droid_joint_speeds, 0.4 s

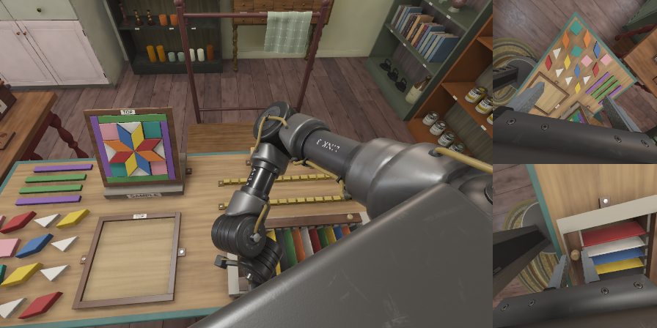R joints 66 6 -126 127 -72 -43 -36, 245 -95 94, 0 1 -100, 92 -39 0, 25. L joints 117 32 -135 50 -82 35 -162, 640 516 431, -2 -1 -100, 99 11 -2, 110. Torso joints 911. Camera 141 6 803, 52 -30 -80, -46 -89 3

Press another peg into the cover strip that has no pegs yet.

[0.00, -0.02, -0.01, 0.00, -0.02, -0.01, 0.04, 0.98, 0.00, 0.00, 0.00, 0.00, 0.00, 0.00, 0.00, 0.00, 0.000]
